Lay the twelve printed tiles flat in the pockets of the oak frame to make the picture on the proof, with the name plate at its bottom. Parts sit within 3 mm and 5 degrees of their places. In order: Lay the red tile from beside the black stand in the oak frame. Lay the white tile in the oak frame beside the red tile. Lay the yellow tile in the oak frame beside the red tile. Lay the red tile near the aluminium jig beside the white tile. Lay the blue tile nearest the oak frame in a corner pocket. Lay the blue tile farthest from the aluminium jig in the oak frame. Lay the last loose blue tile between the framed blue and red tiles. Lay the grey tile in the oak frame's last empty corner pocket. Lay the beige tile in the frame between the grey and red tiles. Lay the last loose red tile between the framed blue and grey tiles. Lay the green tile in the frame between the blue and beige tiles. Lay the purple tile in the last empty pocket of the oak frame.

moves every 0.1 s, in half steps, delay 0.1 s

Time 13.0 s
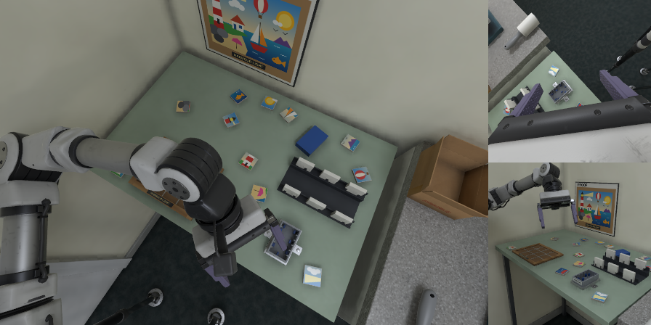C569 R505617245538578450415508449110e399601289

hold
B501498500
B504493500
B509485500
B513477500
B517470500
B519465500
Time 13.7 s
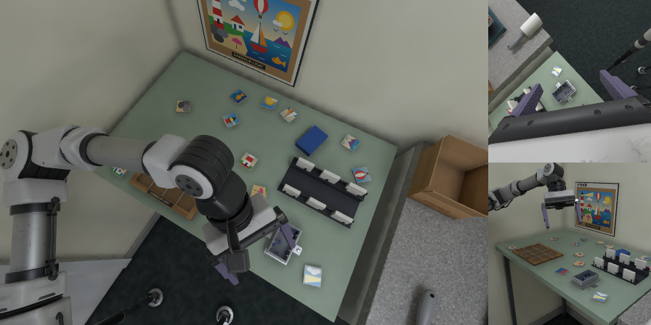C569 R512617246538578450415509449110e408601291

B522461500
B523459500
B524458500
B523459500
B522462500
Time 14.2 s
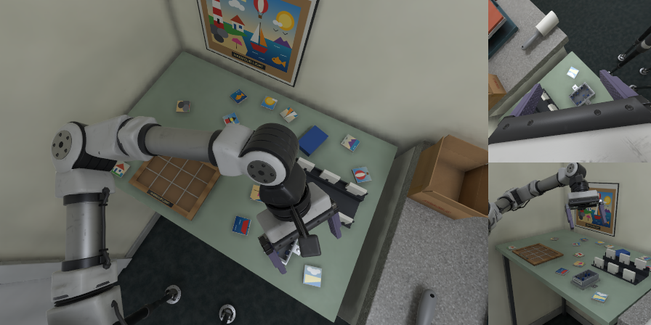C569 R533617251538578450415508449110e427601295

B519466500
B517470500
B513476500
B509484500
B505492500
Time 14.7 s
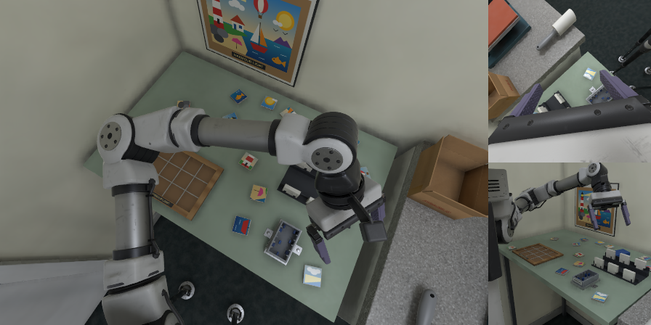C569 R553617255538578450414508449110e448601299

hold
hold
hold
hold
hold
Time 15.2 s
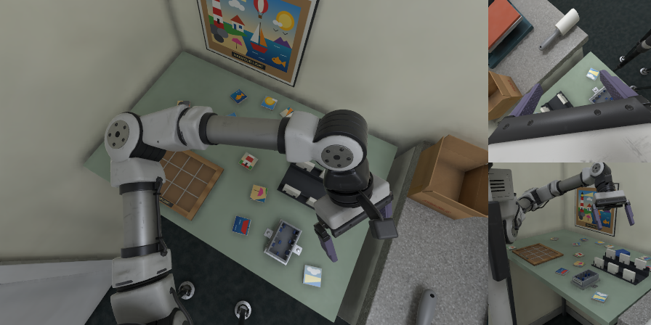C569 R554617255538578450415509449110e448601299

R511514512502502501460
R527528528501504503460
R550544553503508505460
R570554574506512506500
R582558589508514507460
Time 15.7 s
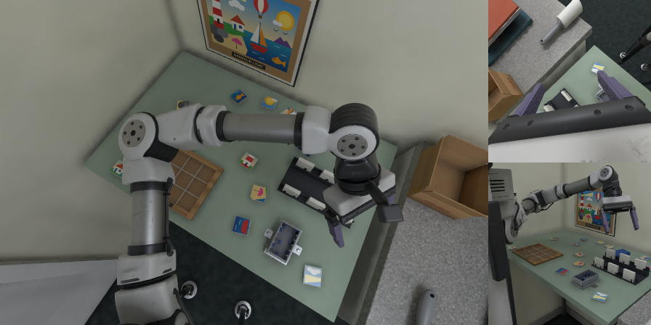C569 R563625265533580449412507454087e458604301

R585556594510516508473
R583556597512518508500
R581558599512518508500
R575566599514518509500
R566576594514518509500
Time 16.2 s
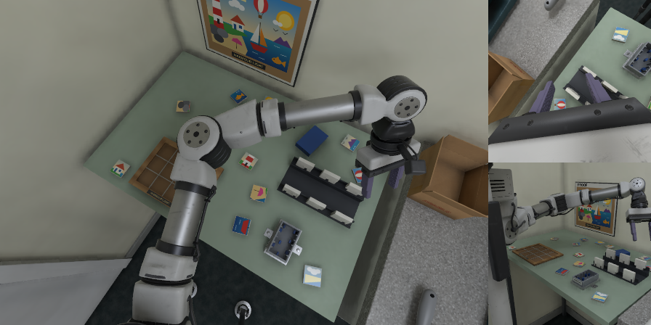C569 R583640289518586452405503469060e486606299

R551594580515518507500
R539610568513516506500
R523614546509510503500
R513604525506506502500
R504580512
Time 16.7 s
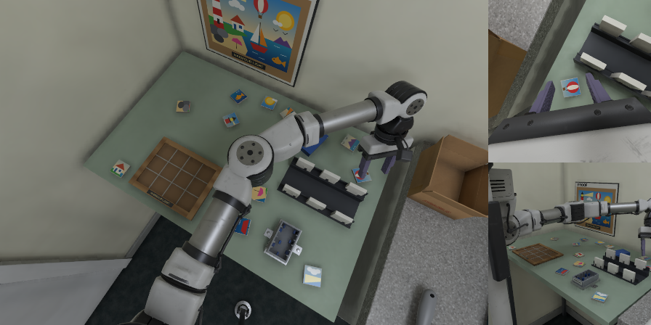C569 R591666304508590458402500481060e504615292

R503552505
R499526502
hold
hold
hold
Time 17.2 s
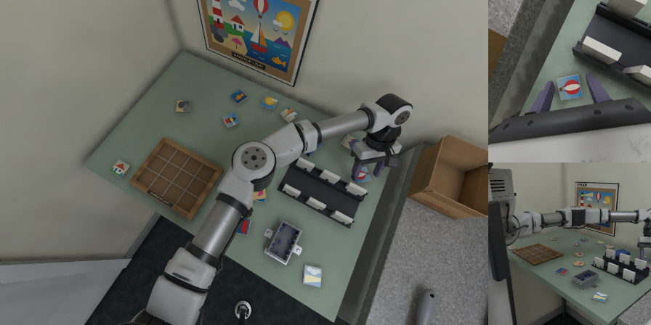C569 R592673304508591458402500481060e505618292

hold
R505508504
R506516508
R506520508
R503516505
R502512501
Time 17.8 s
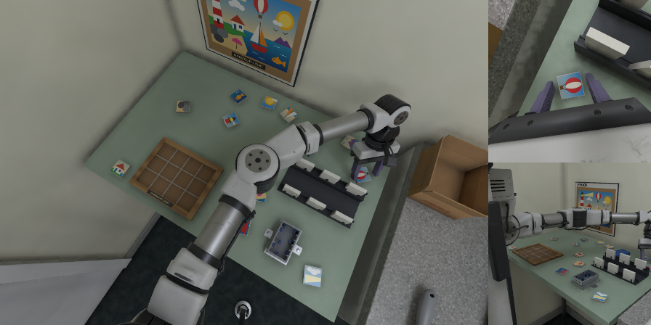C569 R593676306508590458402500481060e507620291

hold
R500504500
R500502500500498500476
R500500500
hold
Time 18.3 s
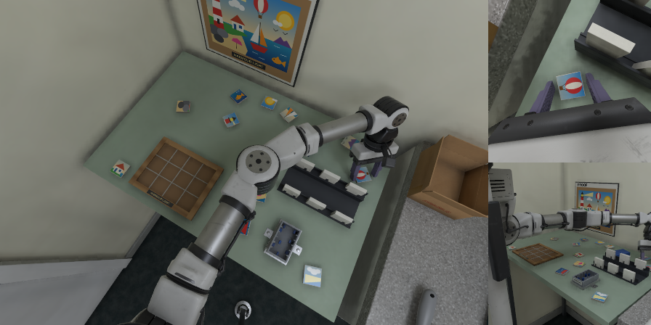C569 R593677306508590458402500480060e507620291

hold
hold
hold
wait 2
R497480503500496500500
R493458508500490500500
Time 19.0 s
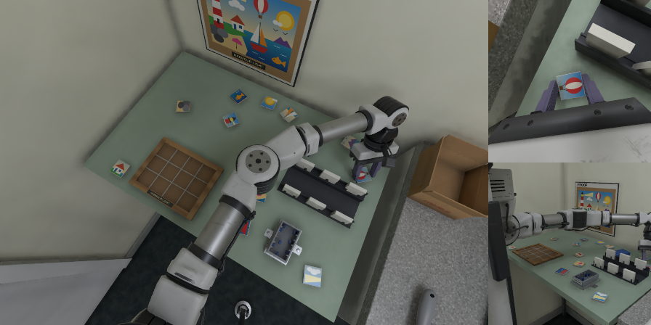C569 R592676306509590458402500479046e506620291

R480446523500474500500
R470450534500456500500
R460460544500444500500
R456472544500440500500
R452482543500438500500e402484528
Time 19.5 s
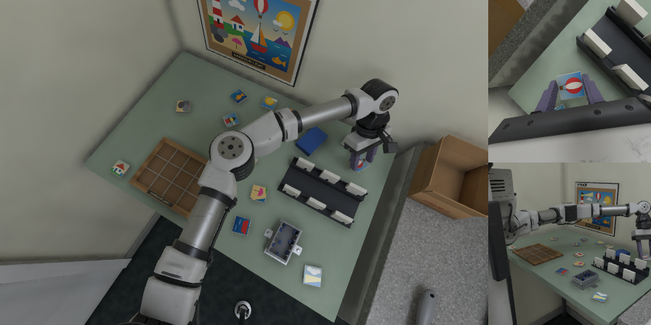C569 R585665314523591465417500444046e489615298

R448486542500438500500e402484522
R447490539498438499500e404484515
R446492537498438499500
R444494534500438500500
R443492532500438500500
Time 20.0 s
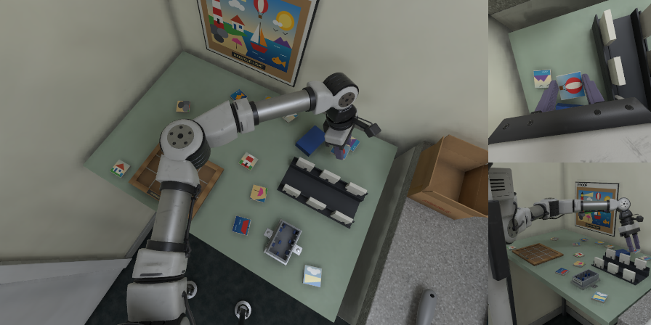C569 R571662324539591483459500409046e464610302

R442494529500438500500
R438496528499438502500
R435496525499438502500
R434496522500438500500
R432496520500438500500
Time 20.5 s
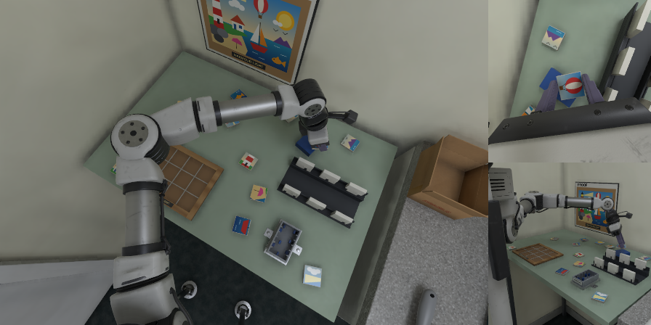C569 R555661331542591506512500401046e445602299

R431496517500438500500
R430498515500438500500
R427498511500438500500
R425498509499438502500
R424498506497438501500
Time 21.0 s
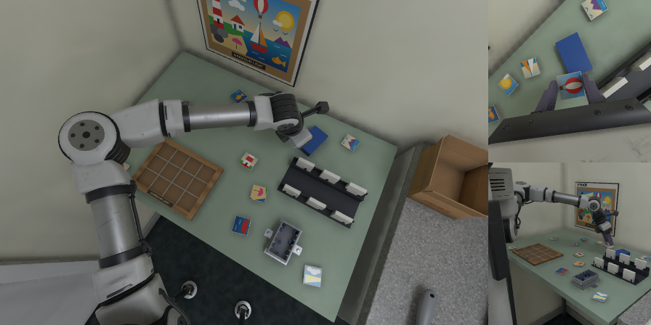C569 R537660334533590527562500422046e432591293

R423498504500438500500
R420500501500440500500e464476475
R419500496500440500500e460504480
R418500494499440502500e461510483
R418500494499440502500
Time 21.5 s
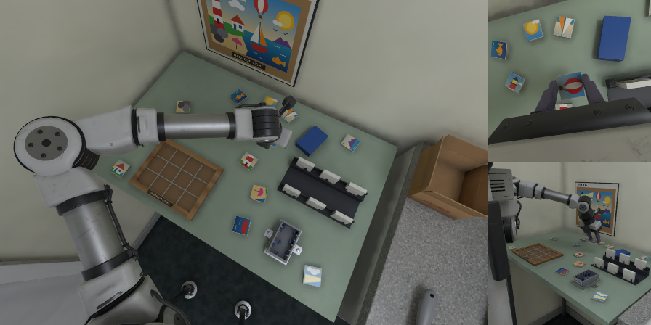C569 R516660333515591540594500465046e423588287

R417498491499440502500
R416500487500440500500e469492479
R415500484500442500500e462516481
R413502482500442500500e462518481
R412502479499442502500e467504478
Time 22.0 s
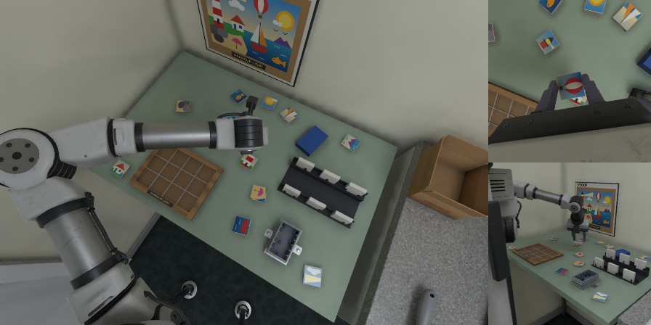C569 R495660330494591542599499516046e414588282

R413502475499442502500
R414504473499444502500
R412506473500444500500
R411506470500444500500
R410510466499444502500
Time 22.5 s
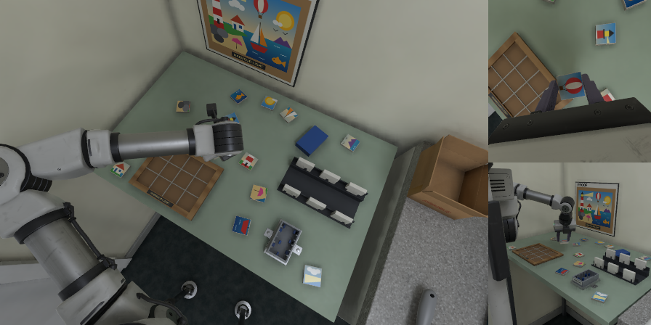C569 R472661323474591533579499562046e405586274

R414514467499446502500
R423526470500454500500
R437534475500462500500
R460538482499476502500
R482536490499488502500
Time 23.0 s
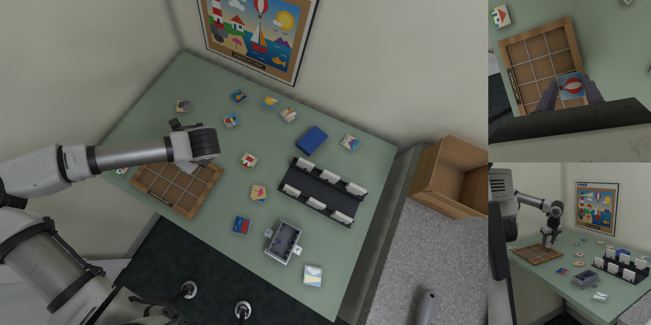C569 R455668316463591521551500586046e398588267

R495522496
R498508499
hold
hold
hold
R502506501501498498500
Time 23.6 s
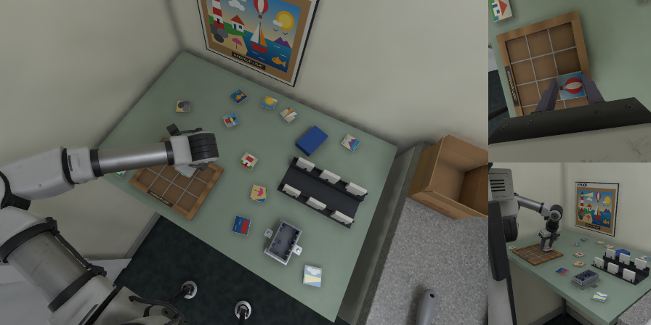C569 R454671315463590521549500587046e398590268

R504512501
R504516501
R502516501
R500512500
R500508500
